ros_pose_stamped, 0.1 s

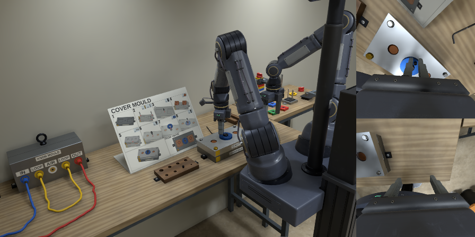R 319 -158 134, 0 0 -100, 1 -100 0, 77. L 407 87 87, 0 0 -100, 62 -78 0, 14. Base. Camera -566 901 732, 78 -47 -41, -54 -84 -7
right_pose: {position: {x: 0.3189, y: -0.1578, z: 0.1339}, orientation: {x: -1.000, y: -0.006, z: 0.001, w: 0.000}}
right_gripper: {position: 0.0769}
left_pose: {position: {x: 0.4065, y: 0.0868, z: 0.0867}, orientation: {x: -0.944, y: -0.330, z: -0.002, w: 0.002}}
left_gripper: {position: 0.0136}
base: {forward: 0.0000, left: 0.0000, turn_left: 0.000}

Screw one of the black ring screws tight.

right_pose: {position: {x: 0.3191, y: -0.1575, z: 0.1338}, orientation: {x: -1.000, y: -0.006, z: 0.001, w: 0.000}}
left_pose: {position: {x: 0.4064, y: 0.0873, z: 0.0861}, orientation: {x: -0.926, y: -0.379, z: -0.001, w: 0.002}}
left_gripper: {position: 0.0000}
base: {forward: 0.0000, left: 0.0002, turn_left: 0.000}
